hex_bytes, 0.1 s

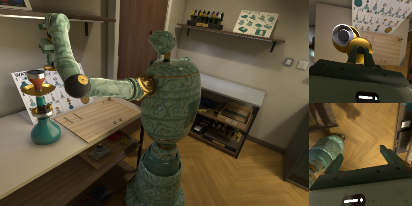R 327 542 1560, 0 100 0, 54 0 84, 110. L -462 265 856, -36 87 33, 66 -1 75, 21. Base. Camera 716, 6 44 89, 99 -13 0

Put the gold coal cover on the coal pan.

80080080080080080000088F7318518617F073EFFF800800800
